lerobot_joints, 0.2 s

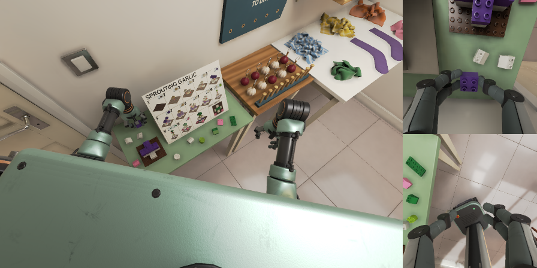R joints 6 -5 106 -5 -112 113, 441 -215 914, 0 0 -100, -41 -91 0, 47, tips 0 -33 145, 12 32 146, -12 31 146. L joints 9 26 78 23 -87 -50, 460 426 815, 0 3 -100, -71 71 2, 25, tips 0 21 145, 12 -22 147, -12 -22 146. Torso joints 821. Base. Camera 114 13 1561, 43 8 -90, 19 -98 0
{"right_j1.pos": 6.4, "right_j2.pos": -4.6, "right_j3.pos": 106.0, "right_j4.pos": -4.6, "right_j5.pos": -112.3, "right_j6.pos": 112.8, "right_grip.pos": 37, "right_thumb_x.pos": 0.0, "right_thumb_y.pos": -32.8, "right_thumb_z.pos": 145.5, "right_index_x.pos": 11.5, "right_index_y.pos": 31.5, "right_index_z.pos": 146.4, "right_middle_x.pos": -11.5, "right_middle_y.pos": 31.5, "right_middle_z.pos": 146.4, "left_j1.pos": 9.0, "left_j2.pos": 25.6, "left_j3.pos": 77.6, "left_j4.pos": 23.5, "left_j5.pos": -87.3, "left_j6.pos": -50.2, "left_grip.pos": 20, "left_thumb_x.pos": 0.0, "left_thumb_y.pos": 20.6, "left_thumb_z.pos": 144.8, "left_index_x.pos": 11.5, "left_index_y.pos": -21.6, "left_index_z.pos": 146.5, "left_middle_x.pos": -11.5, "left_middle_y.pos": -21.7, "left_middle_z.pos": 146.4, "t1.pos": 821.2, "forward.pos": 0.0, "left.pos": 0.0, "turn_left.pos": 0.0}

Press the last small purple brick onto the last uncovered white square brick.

{"right_j1.pos": 6.5, "right_j2.pos": -4.6, "right_j3.pos": 106.0, "right_j4.pos": -4.6, "right_j5.pos": -112.3, "right_j6.pos": 112.8, "right_grip.pos": 38, "right_thumb_x.pos": 0.0, "right_thumb_y.pos": -33.5, "right_thumb_z.pos": 145.6, "right_index_x.pos": 11.5, "right_index_y.pos": 31.8, "right_index_z.pos": 146.4, "right_middle_x.pos": -11.5, "right_middle_y.pos": 32.2, "right_middle_z.pos": 146.2, "left_j1.pos": -0.1, "left_j2.pos": 26.9, "left_j3.pos": 92.1, "left_j4.pos": 26.5, "left_j5.pos": -93.0, "left_j6.pos": -44.8, "left_grip.pos": 8, "left_thumb_x.pos": 0.0, "left_thumb_y.pos": -4.3, "left_thumb_z.pos": 133.3, "left_index_x.pos": 11.5, "left_index_y.pos": 0.2, "left_index_z.pos": 138.5, "left_middle_x.pos": -11.5, "left_middle_y.pos": -1.4, "left_middle_z.pos": 138.6, "t1.pos": 821.2, "forward.pos": 0.0, "left.pos": 0.0, "turn_left.pos": 0.0}
